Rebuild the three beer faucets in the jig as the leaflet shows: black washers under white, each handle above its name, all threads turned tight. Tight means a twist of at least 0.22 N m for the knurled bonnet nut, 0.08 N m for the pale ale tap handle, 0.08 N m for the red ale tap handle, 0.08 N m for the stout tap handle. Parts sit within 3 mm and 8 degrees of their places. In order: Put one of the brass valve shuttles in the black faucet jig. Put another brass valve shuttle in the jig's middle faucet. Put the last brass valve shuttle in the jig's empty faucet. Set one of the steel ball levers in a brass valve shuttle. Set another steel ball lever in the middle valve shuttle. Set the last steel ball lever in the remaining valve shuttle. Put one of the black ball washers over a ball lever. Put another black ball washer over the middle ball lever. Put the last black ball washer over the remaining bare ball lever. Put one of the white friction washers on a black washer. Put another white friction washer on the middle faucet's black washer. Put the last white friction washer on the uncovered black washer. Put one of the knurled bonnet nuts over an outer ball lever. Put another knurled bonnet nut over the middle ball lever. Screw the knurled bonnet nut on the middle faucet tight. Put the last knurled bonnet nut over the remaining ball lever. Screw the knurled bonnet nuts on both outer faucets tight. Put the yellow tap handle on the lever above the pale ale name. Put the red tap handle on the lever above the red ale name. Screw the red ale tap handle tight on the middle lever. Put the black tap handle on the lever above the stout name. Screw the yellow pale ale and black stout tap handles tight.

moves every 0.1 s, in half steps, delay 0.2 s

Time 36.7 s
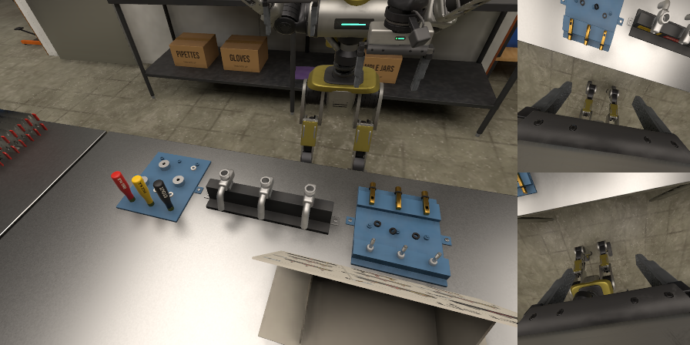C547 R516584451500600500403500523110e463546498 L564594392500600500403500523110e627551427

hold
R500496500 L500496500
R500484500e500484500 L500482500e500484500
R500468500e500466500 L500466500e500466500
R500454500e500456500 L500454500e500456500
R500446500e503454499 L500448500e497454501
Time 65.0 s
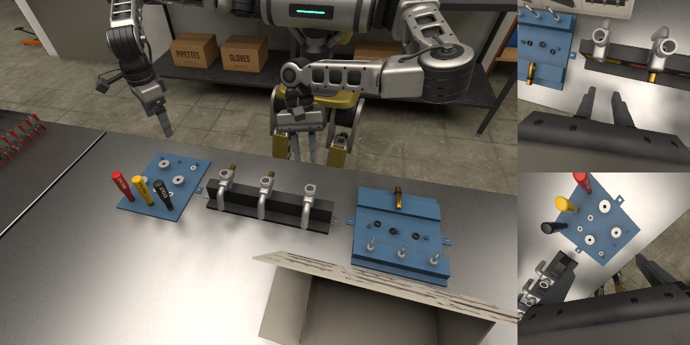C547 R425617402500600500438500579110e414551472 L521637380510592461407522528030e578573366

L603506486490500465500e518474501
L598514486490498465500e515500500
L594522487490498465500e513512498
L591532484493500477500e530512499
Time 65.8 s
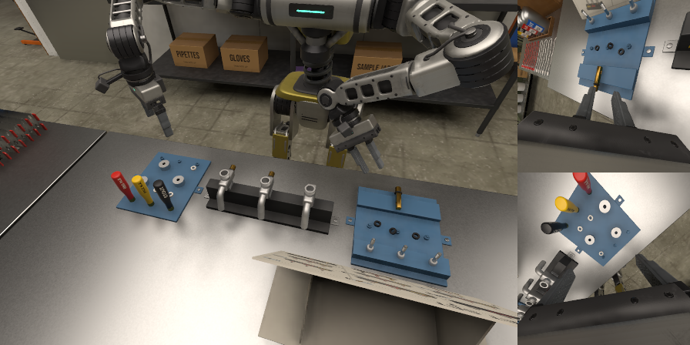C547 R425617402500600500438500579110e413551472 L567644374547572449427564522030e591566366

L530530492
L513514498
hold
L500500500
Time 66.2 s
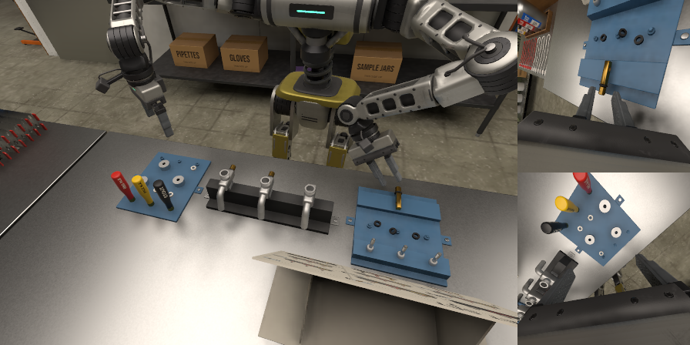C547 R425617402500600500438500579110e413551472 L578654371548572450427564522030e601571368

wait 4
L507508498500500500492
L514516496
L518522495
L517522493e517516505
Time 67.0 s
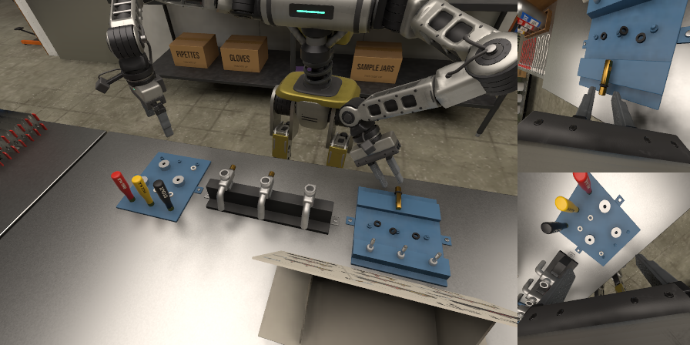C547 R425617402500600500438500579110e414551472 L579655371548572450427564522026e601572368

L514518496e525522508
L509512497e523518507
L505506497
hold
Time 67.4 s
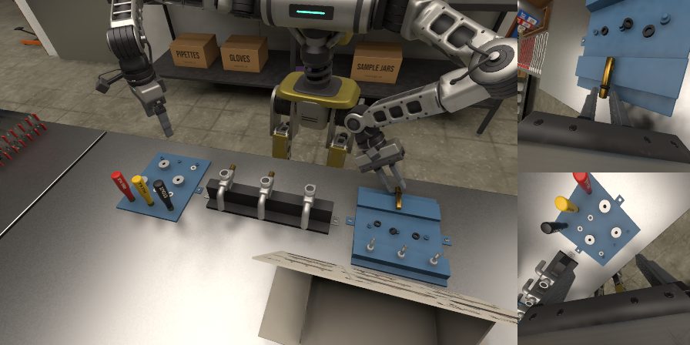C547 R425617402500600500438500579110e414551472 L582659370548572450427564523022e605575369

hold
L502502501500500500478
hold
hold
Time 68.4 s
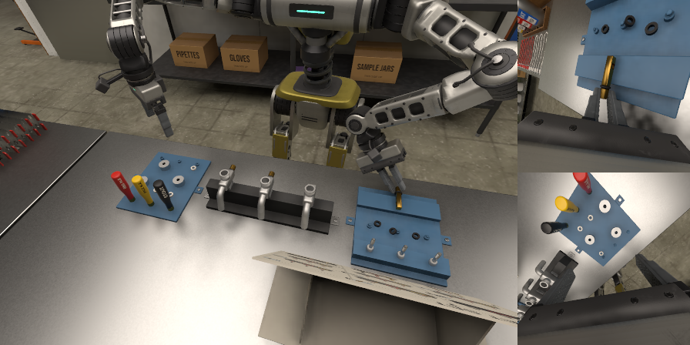C547 R425617402500600500438500579110e414551472 L583660370548572449427564522014e607576369

L470466510501500504500
L470480510505500516500
L475494507508500528500
L479502506510500535500e563498526
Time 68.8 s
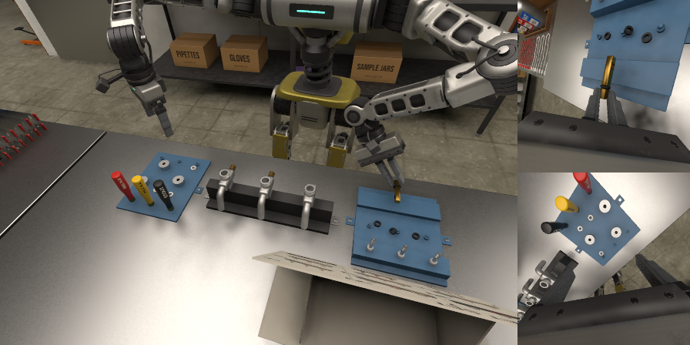C547 R425617402500600500438500579110e414551472 L581654370547572450426564523014e606572369

L477504506510500535500e576510532
L477502507510500535500e572514537
L474502509508500534500e564514536
L472504508508500534500e558508535
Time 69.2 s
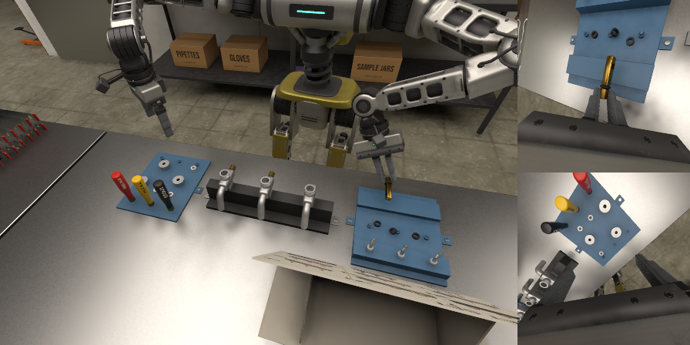C547 R425617402500600500438500579110e414551472 L575653372531584455415545526014e619572374

L472504508510500535500
L472502508510500535500
L472502510510500535500
L470504510510502535500
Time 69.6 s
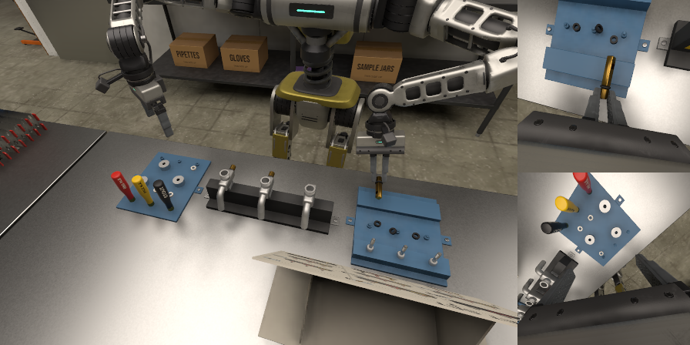C547 R425617402500600500438500579110e413551472 L569653374505593463406517529014e631574381

L468504509510500535500
L468502509510500535500
L468502509510500535500
L468502509510500535500
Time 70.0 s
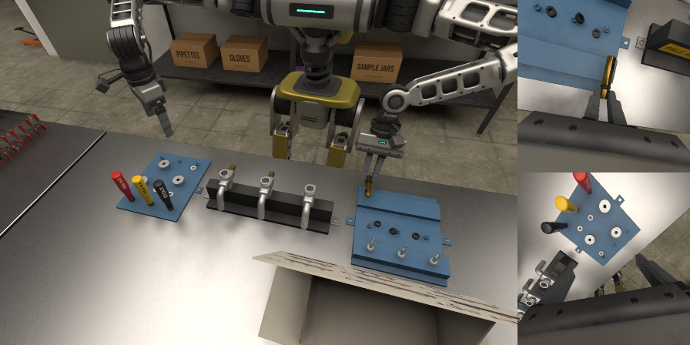C547 R425617402500600500438500579110e413551472 L562654376481593470405490529014e639574388

L470500510510500535500
L472500508510500535500
L472500508510500535500
L473498506510500535500
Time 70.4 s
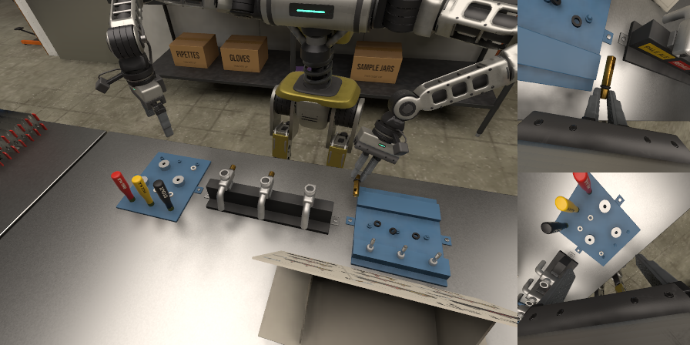C547 R425617402500600500438500579110e413551472 L555655378457588477411464527014e644575394

L473496506510500535500
L475496505510500535500
L474496504509500532500e502518507
L465498504507500525500e496528499
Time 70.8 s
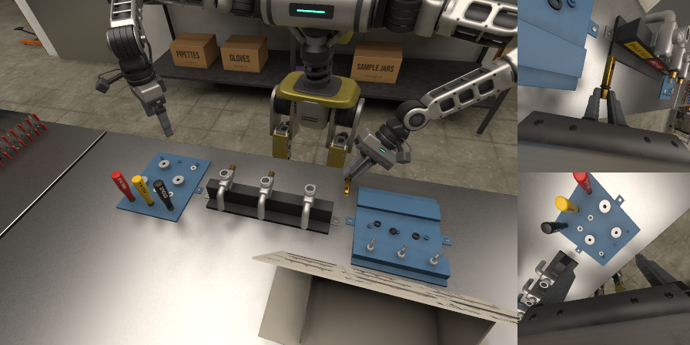C547 R425617402500600500438500579110e413551472 L549654380436575484424440523014e646576397

L456502505507500519500e486536490
L456502501503500511500
L463502497501500504500
L478500495
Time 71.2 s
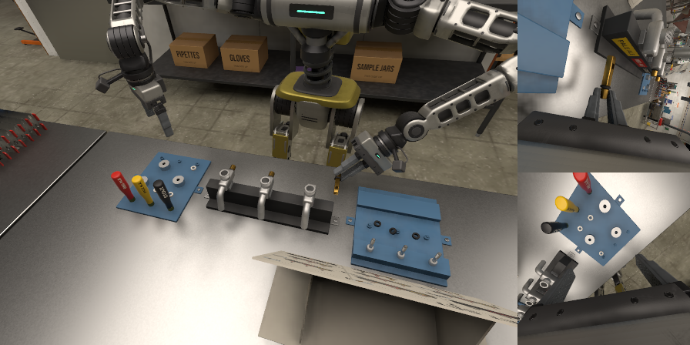C547 R425617402500600500438500579110e414551472 L543654380423563488436426519014e645581396

hold
hold
hold
hold
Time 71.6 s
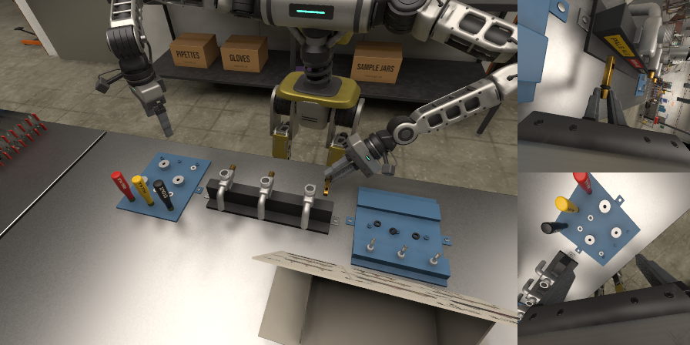C547 R425617402500600500438500579110e414551472 L537655380421561488438423518014e642585394

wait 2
L491486503e501504503
L477472506e498508499
L469462507e492504491
L464456508e487504488
L472466504
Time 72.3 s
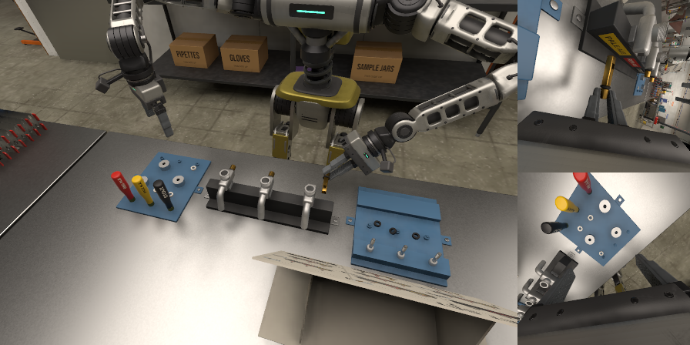C547 R425617402500600500438500579110e414551472 L534652381421561488438424518014e642586394

L482480499
L488488492
L491492489
L494496486
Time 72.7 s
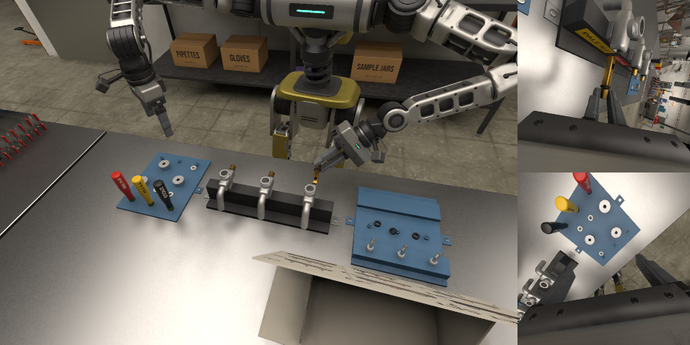C547 R425617402500600500438500579110e414551472 L528645381421561488438424519014e639586391

L496500484
L497500489
hold
hold
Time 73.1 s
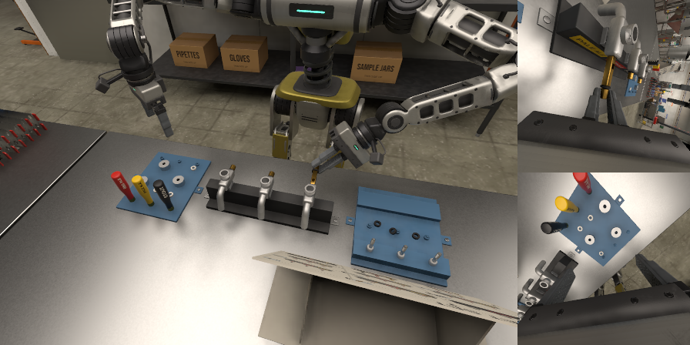C547 R425617402500600500438500579110e414551472 L527644379421561488438423519014e638586390

hold
L497500489
L493500477
L491500468
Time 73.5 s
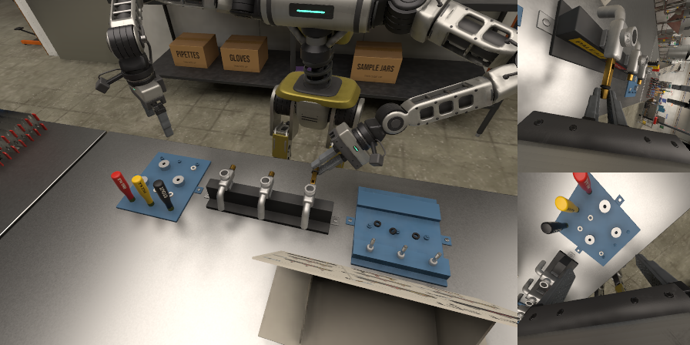C547 R425617402500600500438500579110e414551472 L527644378421561488438424519014e638586390

L490500465
L491500468
L492500470
L494500477
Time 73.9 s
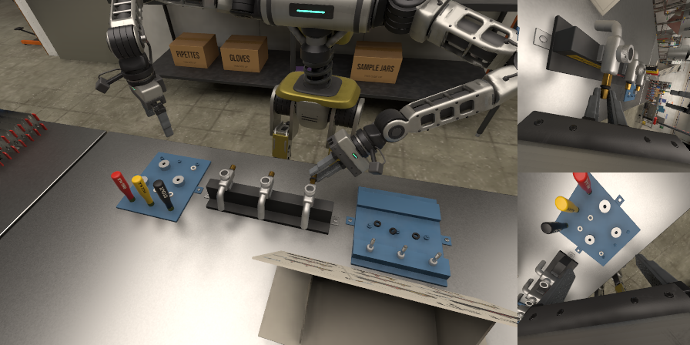C547 R425617402500600500438500579110e414551472 L525644372421561488438423519014e635585387

L496498484
hold
hold
L499500496500500500510
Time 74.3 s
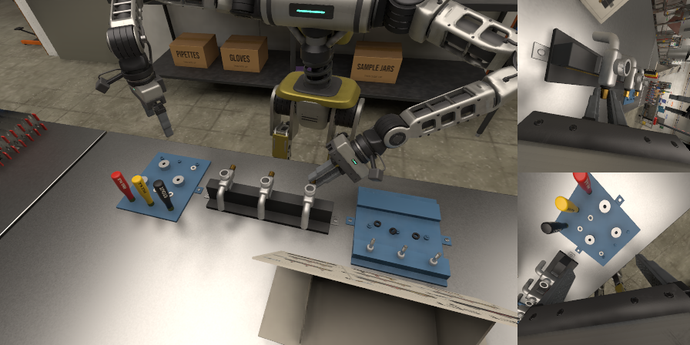C547 R425617402500600500438500579110e414551472 L523644367421561489438424519014e633584385

hold
hold
hold
L503498503
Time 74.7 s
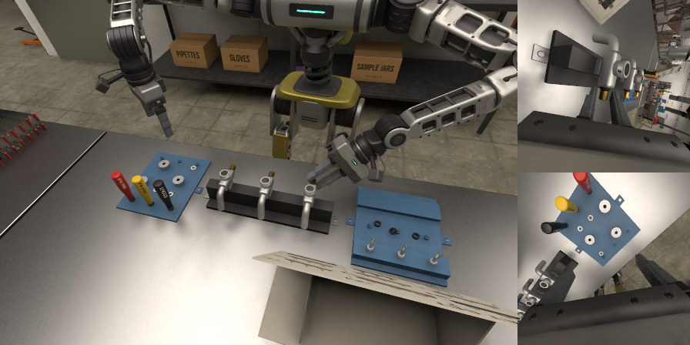C547 R425617402500600500438500579110e414551472 L523644367421561489438424519024e633584384

L512492508
L522486509
L525486501499500497500
L525490487500500492500
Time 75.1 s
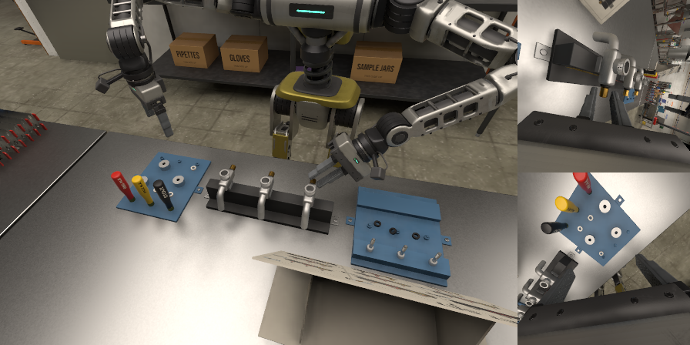C547 R425617402500600500438500579110e414551472 L525643368421561489438424519024e634583385

L527496475504500480500
L526498462504500472500
L527498454504500466500
L529498446505498464500e476476476
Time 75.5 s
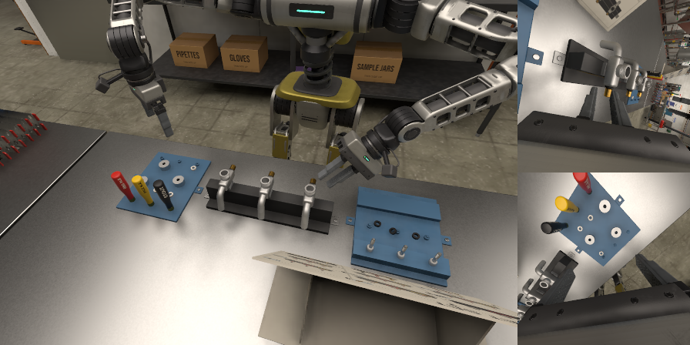C547 R425617402500600500438500579110e414551472 L531641364428568489431430518024e636579387

L532498443507498464500e472478475
L533498441507500464500e468480474
L533496441505500464500e463480472
L533496441504500466500
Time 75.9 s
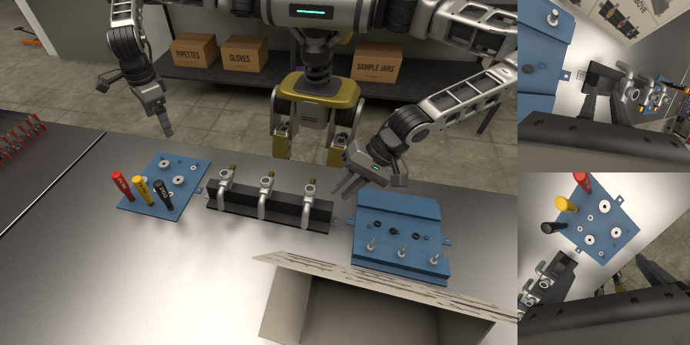C547 R425617402500600500438500579110e414551472 L537641352448585492415450514024e632574382

L532496443504500466500
L532496445505500464500
L530500451505498464500
L526502456504498466500
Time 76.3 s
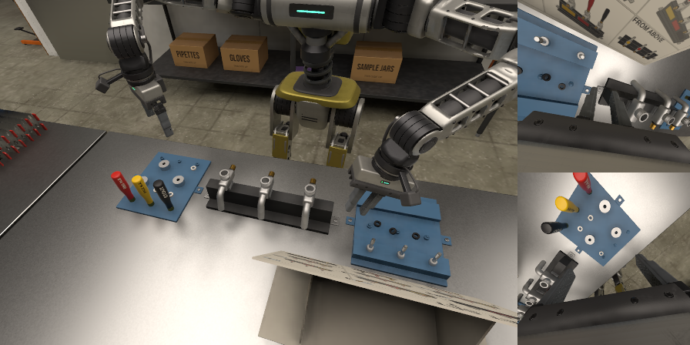C547 R425617402500600500438500579110e414551472 L545640340472596496405473513024e623571376

L526506458503500470500
L523510461503500476500
L516520469502500486500
L510526480
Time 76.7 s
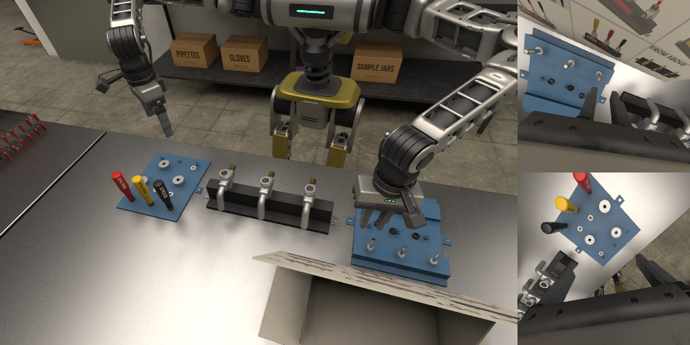C547 R425617402500600500438500579110e414551472 L550640330496600499401496512024e612568371

L505518491
hold
hold
hold
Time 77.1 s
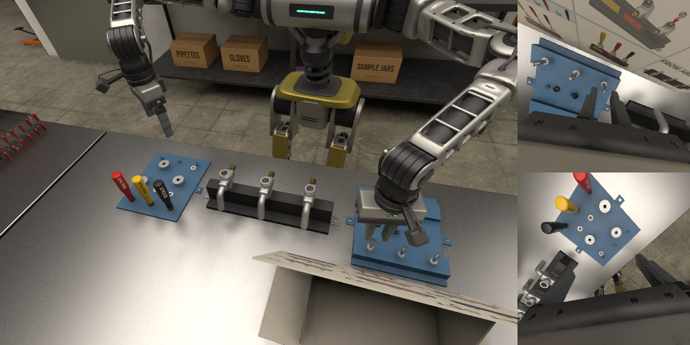C547 R425617402500600500438500579110e414551472 L552644326500600500401500512024e607570369

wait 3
L499512502
L499524502
L499532502
L499534502
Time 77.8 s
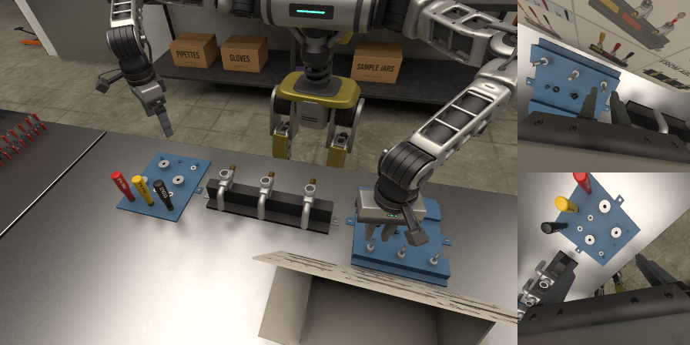C547 R425617402500600500438500579110e414551472 L552645326500600500401500512024e607571369

L499528502
L499518502
L500508500
hold
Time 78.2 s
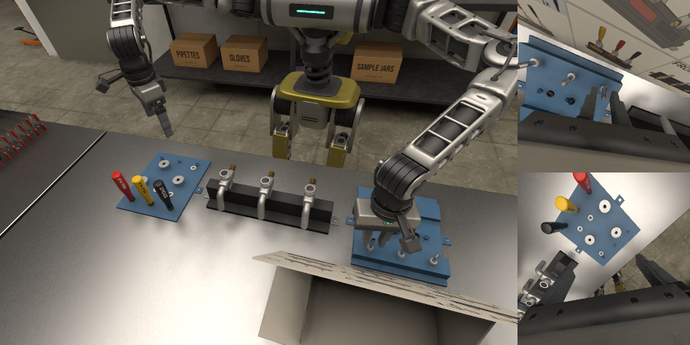C547 R425617402500600500438500579110e414551472 L552652327500600500401500512024e606574369

hold
L500500500500500500476
hold
hold
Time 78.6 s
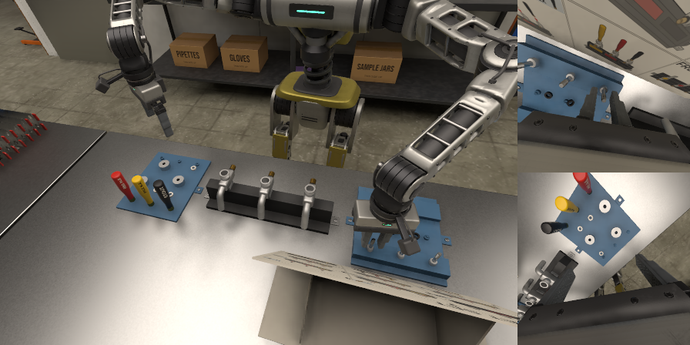C547 R425617402500600500438500579110e414551472 L552653327500600500401500512024e606574369

hold
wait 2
L500486500
L500470500
L495454503
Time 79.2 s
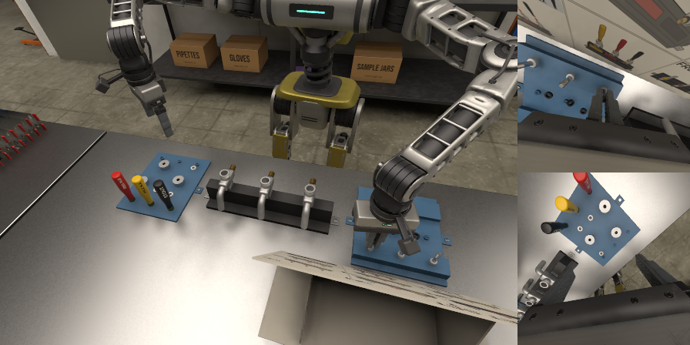C547 R425617402500600500438500579110e414551472 L552653327500600500401500512007e606574369

Re500500500 L489448507e500470500
L468440515
L447438528
L429448539
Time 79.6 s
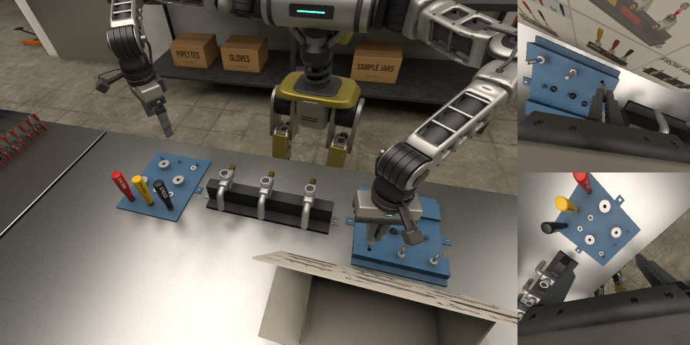C547 R425617402500600500438500579110e414551472 L551646327500600500401500512007e607570369

L418460542
L413470544
L413476544
L412478546
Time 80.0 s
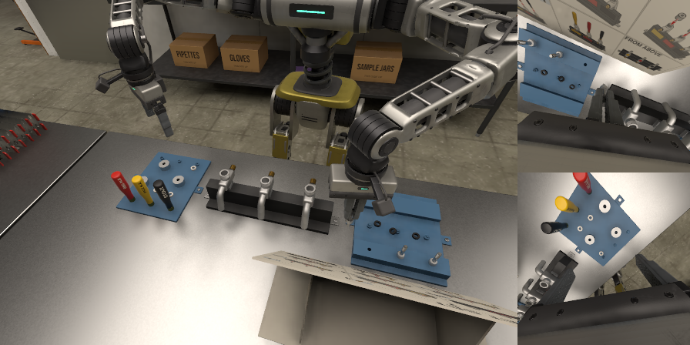C547 R425617402500600500438500579110e414551472 L537633335500600500401500512007e600565368

L412480546
L412482546e426482502
L412482546500500500500e425486506
L412480546e424494510
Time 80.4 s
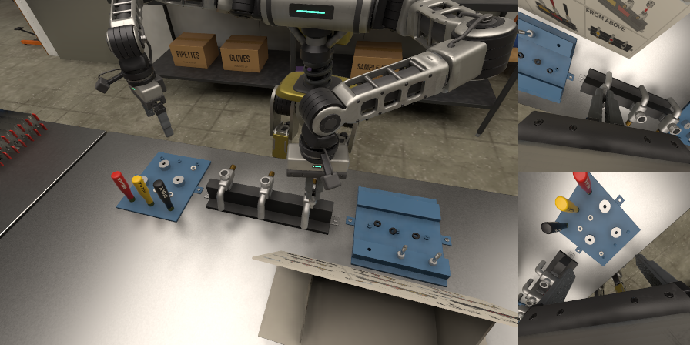C547 R425617402500600500438500579110e414551472 L518628345500600500401500512007e586563366

L412482546e420494515
L412482546
L412480546
L412482546
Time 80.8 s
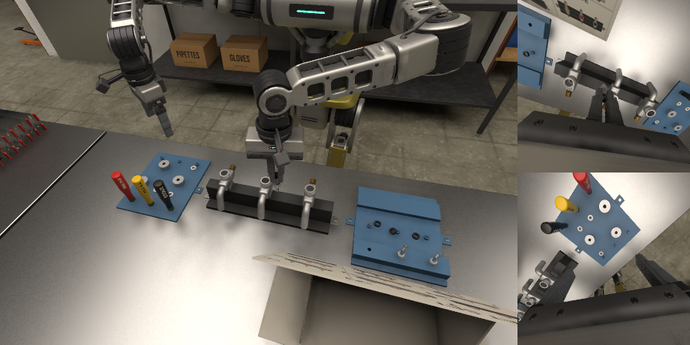C547 R425617402500600500438500579110e414551472 L499624355500600500401500512007e569560369

L413484544
L417494544
L425504540
L450516526
